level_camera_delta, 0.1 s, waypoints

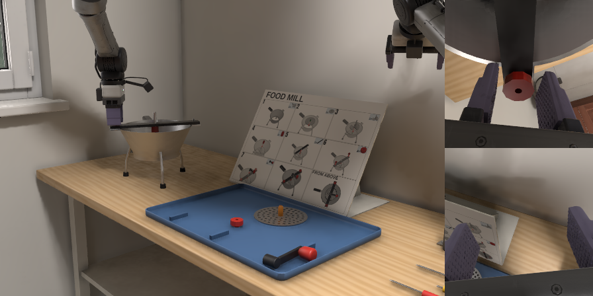R 441 70 1188, 28 70 66, 92 0 -38, 94. L -315 258 1480, 0 100 -1, 7 -1 -100, 42. Base. Camera 447, 0 23 97, 100 0 0

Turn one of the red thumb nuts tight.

R500500500499500501500 L500500500500426500500 B500500500
